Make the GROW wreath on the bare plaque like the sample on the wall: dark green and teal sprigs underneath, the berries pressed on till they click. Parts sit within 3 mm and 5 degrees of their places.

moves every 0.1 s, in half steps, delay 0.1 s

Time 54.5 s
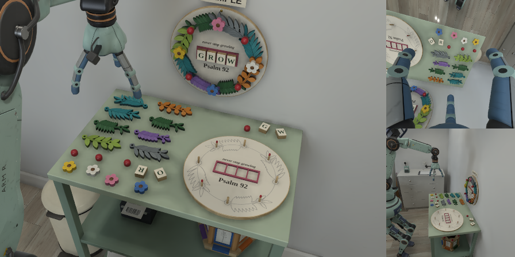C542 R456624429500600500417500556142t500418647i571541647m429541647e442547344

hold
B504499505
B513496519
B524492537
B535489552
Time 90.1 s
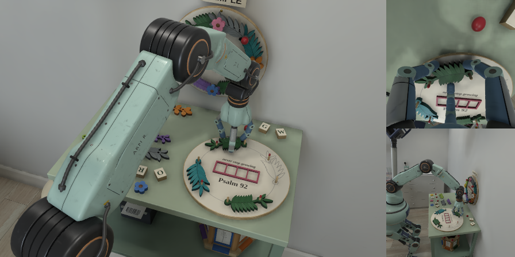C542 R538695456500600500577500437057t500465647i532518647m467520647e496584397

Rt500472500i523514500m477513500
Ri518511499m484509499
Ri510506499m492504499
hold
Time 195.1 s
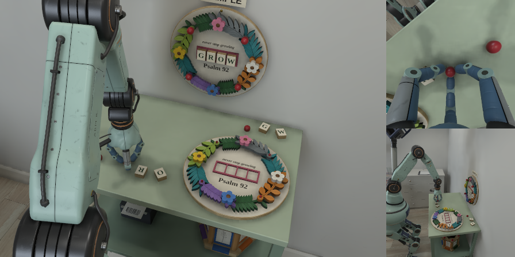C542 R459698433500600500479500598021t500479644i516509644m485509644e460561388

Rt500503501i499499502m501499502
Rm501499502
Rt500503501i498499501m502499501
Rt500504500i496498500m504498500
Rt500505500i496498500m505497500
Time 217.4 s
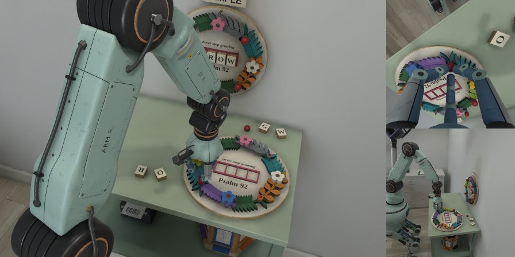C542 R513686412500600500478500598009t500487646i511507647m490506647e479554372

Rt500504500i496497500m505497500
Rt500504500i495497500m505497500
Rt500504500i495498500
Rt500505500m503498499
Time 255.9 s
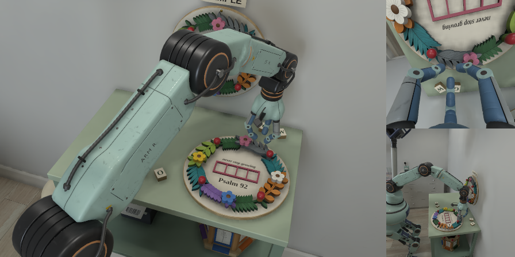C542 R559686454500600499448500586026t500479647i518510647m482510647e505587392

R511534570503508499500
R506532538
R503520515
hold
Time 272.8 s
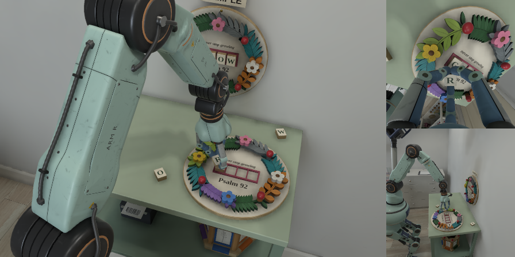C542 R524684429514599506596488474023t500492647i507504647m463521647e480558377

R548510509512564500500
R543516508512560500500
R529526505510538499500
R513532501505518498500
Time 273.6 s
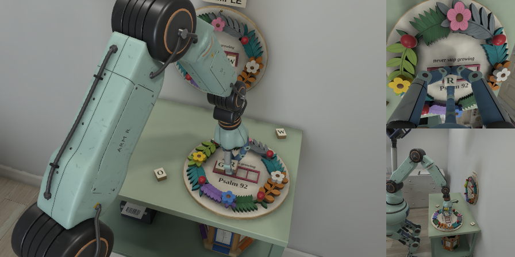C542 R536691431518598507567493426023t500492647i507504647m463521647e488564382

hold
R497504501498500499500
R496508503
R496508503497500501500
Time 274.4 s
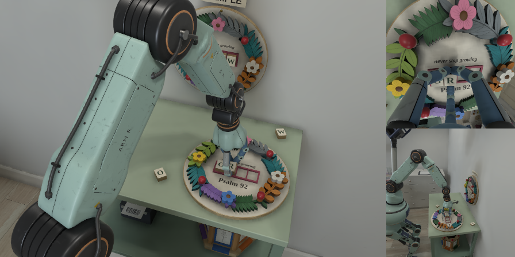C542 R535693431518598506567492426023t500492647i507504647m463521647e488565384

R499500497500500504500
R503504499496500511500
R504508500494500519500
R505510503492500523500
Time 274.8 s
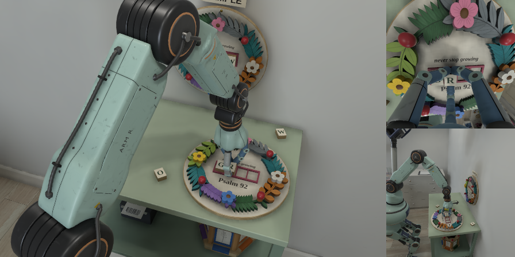C542 R536693431512599503567494426023t500492647i507504647m463521647e489566384

R505508503493500521500
R503506502497500514500
Rt500499500i500499499
Ri500499500
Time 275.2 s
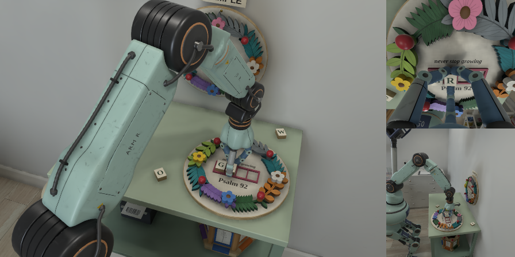C542 R536694431499600499568500426023t500492647i507505647m463521647e494571386

hold
Rm493504501
Ri499498500
Rm493504500
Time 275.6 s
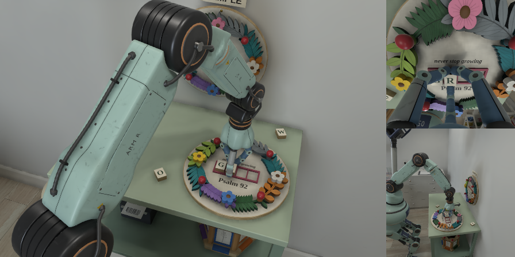C542 R536694431499600500568500426025t500492647i507504647m461523648e495571386

Rm494504500
Rm495503499
Rm497502499
Rt500501500
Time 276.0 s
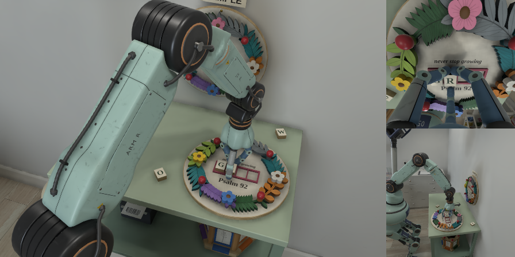C542 R536694431499600500568500426030t500491647i507504647m454527648e495571386

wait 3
R501502503
R502500505t500501499
R502488505
R498476503
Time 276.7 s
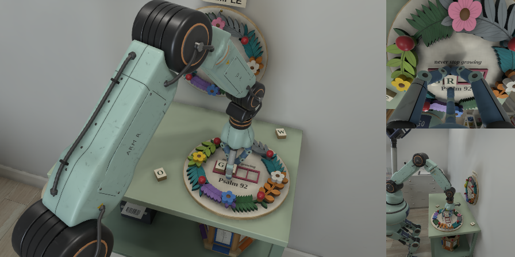C542 R536694432499600499568500426030t500492647i506504647m453527647e495571386

R487472499500494500500
R470474497500488500500t500501500
R436476496500476500500t500501500
R406480496500462500500
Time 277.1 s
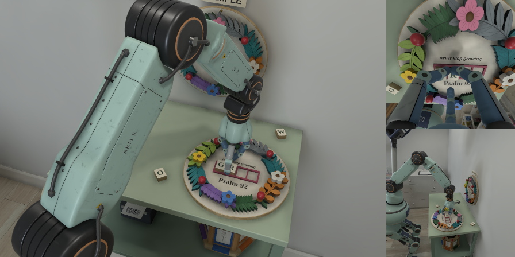C542 R533689432499600500571500429031t500492646i507504647m453527647e491567384

R388486492500456500500
R383492492500454500500
R379498492500452500500
R382506494500452500500
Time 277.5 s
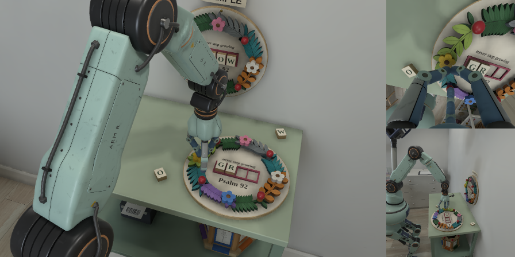C542 R510686430500600500589500455031t500492647i507504647m453527647e479559380

R387516494499454502500
R398524493499460502500
R431530496501474503500
R465530497501486503500
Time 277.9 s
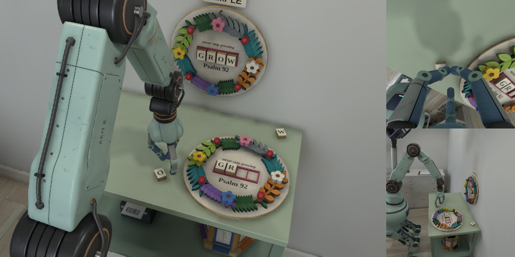C542 R485689429501600500599499488031t500492647i507504647m453527647e469556380

R488518498
R497506501
R500500500500500500500
R500500500
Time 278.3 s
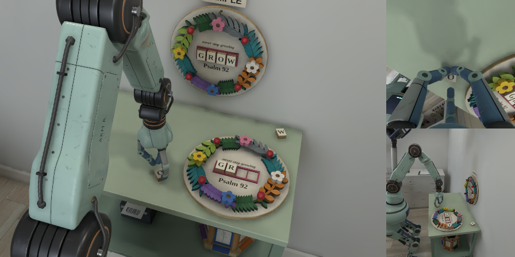C542 R481693428500600500600500494031t500492647i507504647m453527647e468557382

hold
R500502500
R501510498500502500500
R502520497
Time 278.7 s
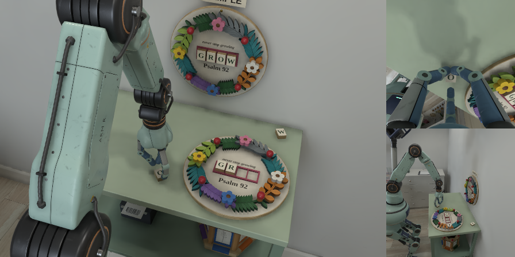C542 R481693428500600500600500494031t500492647i507504647m453527647e468557382

R503522499500502500500
R503518504
R501510503
hold
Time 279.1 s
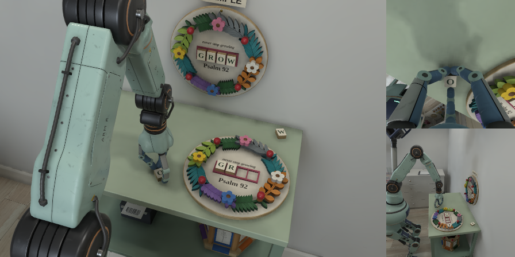C542 R481697428500600500600500493031t500492647i507504647m453527647e469559385

hold
Rm507496500
hold
Rm507496500
Rm506496500
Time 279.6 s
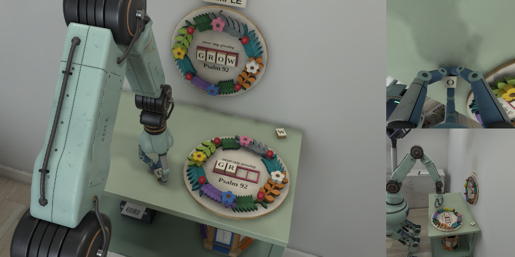C542 R481697428500600500600500493027t500492647i507504647m458524647e469560385

Rm506496500
Rm506496500
Rm506496499
Rm507496499
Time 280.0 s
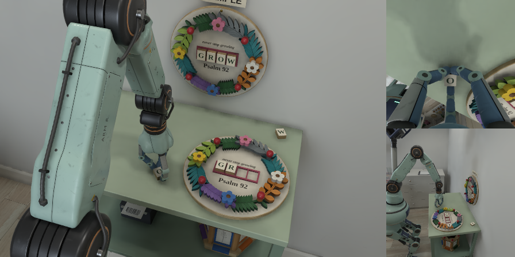C542 R481697428500600500600500493023t500491647i507503647m463522647e469560385

Ri499499499
Rt500502499
Ri499499499
Rt500503498
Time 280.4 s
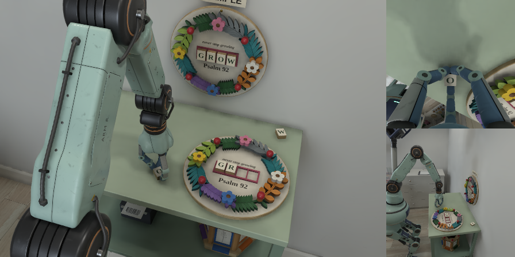C542 R481697428500600500600500493023t500491647i508503647m464521647e469560385

R500498500
R504484500500502500500t500504498i499498499
R516468500501506498500
R547458499502516497500
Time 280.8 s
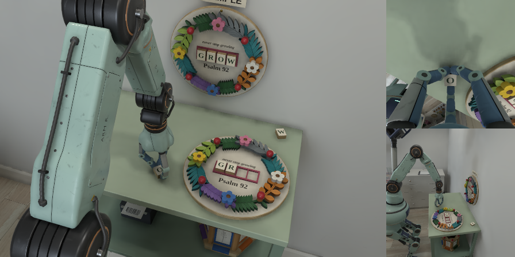C542 R482695428500600500600500492023t500491647i508503647m464521647e469559384

R581456499503528495500
R601462499504536493500
R613470499503540490500
R617478499506540490500
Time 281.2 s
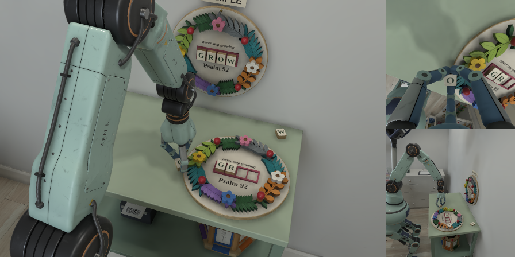C542 R500686428505600502595496470023t500491647i508503647m464521647e473556378

R617486499506540490500
R619492500509542489500
R618498502509542489500
R612510501509538491500
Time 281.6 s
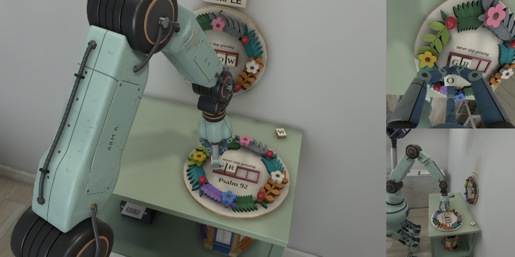C542 R526683428513599505581493442023t500492647i508503647m464521647e481558377

R598524500509534491500
R560534499506522494500
R521536500
R503524502
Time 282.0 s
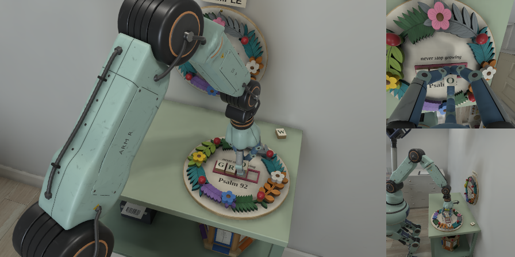C542 R544689428517598506567493426023t500492647i508503647m464521647e490564380

hold
R499502502501500498500
hold
hold
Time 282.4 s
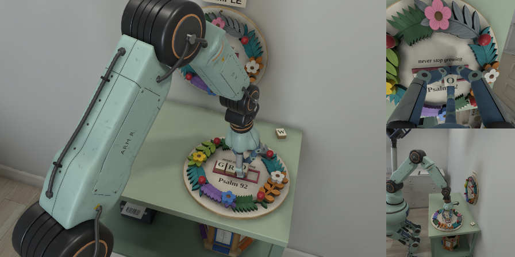C542 R544691429518598507567493426023t500492647i508503647m464521647e491565381

R499502502498500499500
R498506503496502500500
R499508502
R498510499
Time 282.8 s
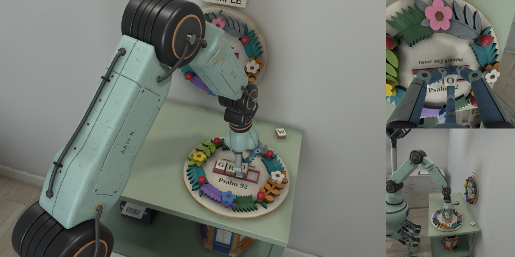C542 R543692429519598505566491425023t500492647i508503647m464521647e491566382

hold
R497502498
R497500498501500503500
R498502499499500506500
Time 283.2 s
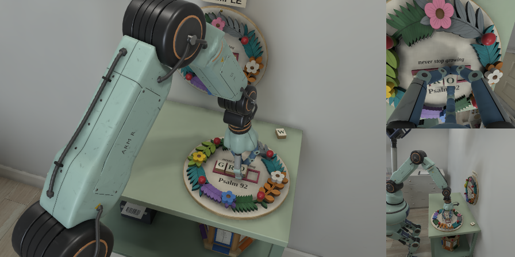C542 R543693429518598505566491425023t500492647i508503647m464521647e492567383

R503504499496500511500
R504506500492500518500
R508508502492500523500
R507510504494500522500
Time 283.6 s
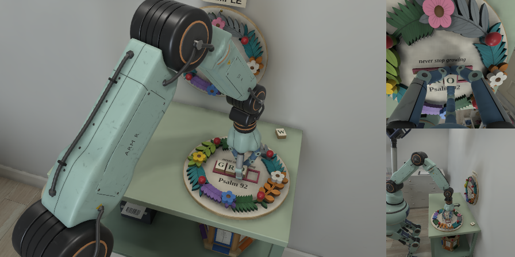C542 R543694429508600501567496426023t500492646i508503647m464522647e494569384

R503506502498500512500
Rt500500501
hold
hold
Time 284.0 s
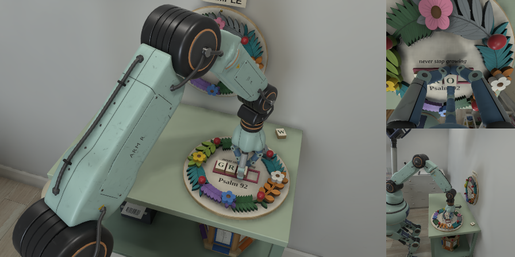C542 R544694429500600499567499426023t500492647i508503647m464521647e498573385

Rt500501500i499501500m494504500
Rm493504501
Rt500501499m493504501
Rt500500499m494503500
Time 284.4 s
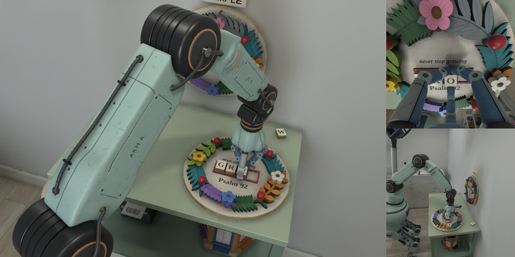C542 R544694429499600499567500426026t500492647i508504647m459524648e498573385

Rm498501499
Ri499501499m500500499
hold
Rm501499500
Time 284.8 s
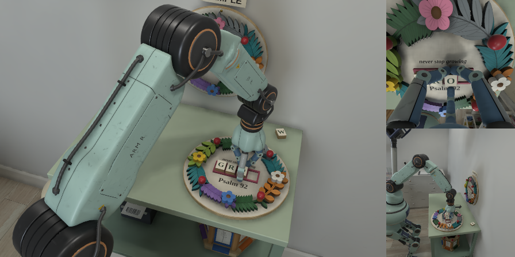C542 R544694429500600499567500426028t500492646i507504646m456526647e498573385

Rt500500501
hold
Rt500501501
hold
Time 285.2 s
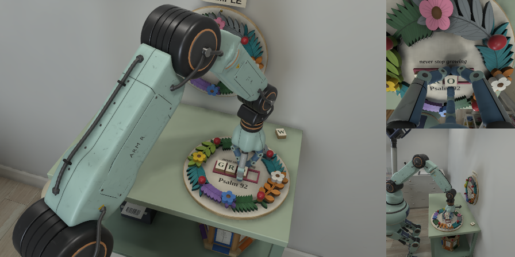C542 R544694429499600499567500426028t500492647i507505646m457525647e498573385

Rt500500501
R500504500t500499500
R501502503
R503500504t500498499
R503488504t500497499
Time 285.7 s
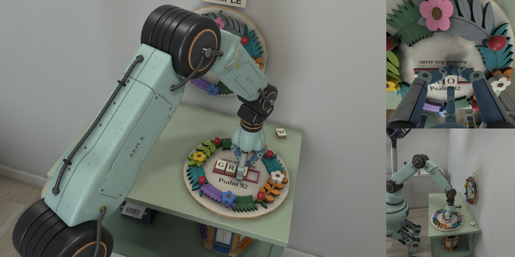C542 R544694429499600499567500426028t500492647i507505646m457525647e498573385

R503476504t500499500
R506470506500502500500t500501501
R516470509500508500500m499500500
R539468524500518500500t500501500
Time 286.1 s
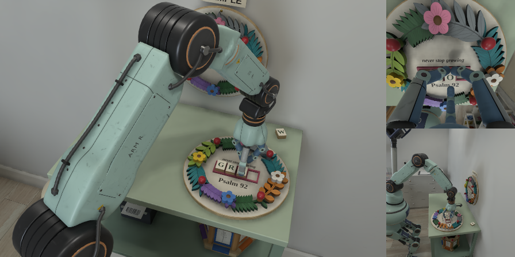C542 R545689431500600499566500425028t500491647i507505646m457525647e497571384

R561470539500528500500
R578478548500536500500
R587488553501540498500
R591498555501542498500
